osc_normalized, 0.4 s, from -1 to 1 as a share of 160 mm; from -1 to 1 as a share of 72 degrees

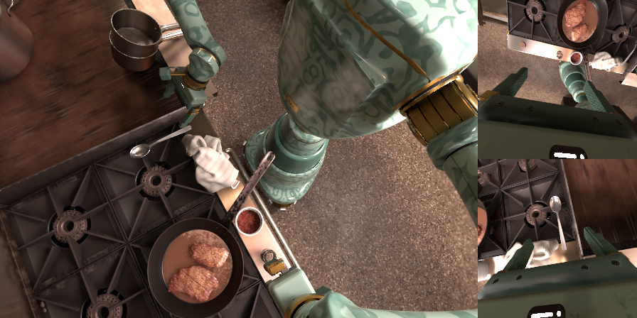R 436 -168 1099, 61 0 -79, -1 -100 -1, 99. L 428 368 1404, 3 0 -100, -1 -100 0, 110. Camera 451 241 1907, -13 -22 -97, -87 48 1

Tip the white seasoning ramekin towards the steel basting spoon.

[0.057, 0.000, -0.084, 0.000, 0.000, 0.000, -0.33, -0.129, -0.166, -0.458, -0.016, -0.117, -0.043, -1.00]
